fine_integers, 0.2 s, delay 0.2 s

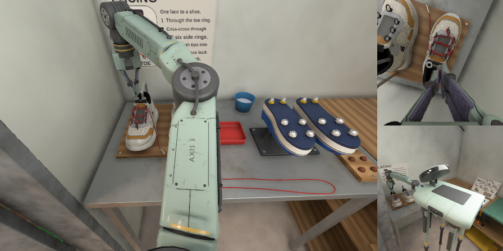R 853 4 191, 0 0 -100, -4 100 0, 3. Base. Head -17 41. Camera 234 -25 517, 72 -22 -66, -29 -96 0
85335,421,19119,-694,31364,-54,264,0,0,0,-2987,7215

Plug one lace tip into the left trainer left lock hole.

85356,413,19062,-686,31437,-55,0,-10,0,0,-2981,7214
